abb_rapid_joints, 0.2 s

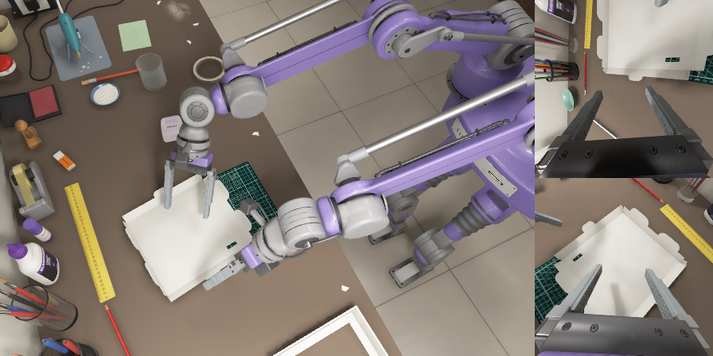R joints 7 64 99 35 65 112, 762 -160 62, 38 47 -80, 77 -64 0, 80. L joints -11 49 111 -2 45 116, 743 22 82, 60 -11 -79, -78 -28 -55, 80. Torso joints 287. Camera 776 254 912, -22 -42 -88, -91 42 2
T_ROB_R: MoveAbsJ [7.5,64.1,99.2,35.4,65.2,112.0], vmax, fine, tool0;
T_ROB_R: g_MoveTo 80.0;
T_ROB_L: MoveAbsJ [-11.3,49.5,111.4,-2.2,44.8,116.0], vmax, fine, tool0;
T_ROB_L: g_MoveTo 80.0;
Set_torso [287.3];

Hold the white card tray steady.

T_ROB_R: MoveAbsJ [7.5,64.4,99.7,35.4,65.1,112.0], vmax, fine, tool0;
T_ROB_L: MoveAbsJ [-11.3,49.7,111.8,-2.1,44.8,116.0], vmax, fine, tool0;
